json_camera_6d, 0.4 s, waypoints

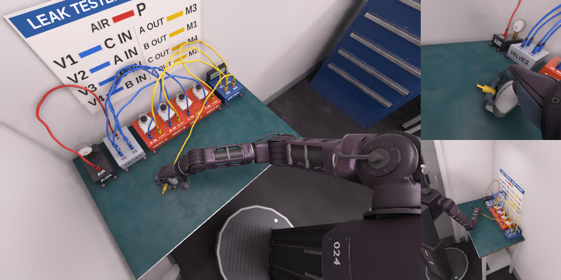R -166 176 720, -17 77 61, -94 -31 12, 1, tips 15 29 89, 16 48 90, 6 37 54, -8 34 49, -17 32 45. Base. Camera 1525, 4 -45 -89
{"arm": {"position": [-0.166, 0.176, 0.720], "rotation": [-0.281, 0.555, -0.783, -0.944, -0.309, 0.120], "gripper": 0.001, "thumb": [0.015, 0.029, 0.089], "index": [0.016, 0.048, 0.090], "middle": [0.006, 0.037, 0.054], "ring": [-0.008, 0.034, 0.049], "little": [-0.017, 0.032, 0.045]}, "base": [0.000, 0.000, 0.000]}

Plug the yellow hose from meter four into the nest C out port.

{"arm": {"position": [-0.165, 0.166, 0.703], "rotation": [-0.278, 0.563, -0.778, -0.945, -0.306, 0.116], "gripper": 0.000, "thumb": [0.017, 0.049, 0.076], "index": [0.020, 0.029, 0.076], "middle": [0.006, 0.037, 0.054], "ring": [-0.008, 0.034, 0.048], "little": [-0.016, 0.031, 0.047]}, "base": [0.000, 0.000, 0.000]}
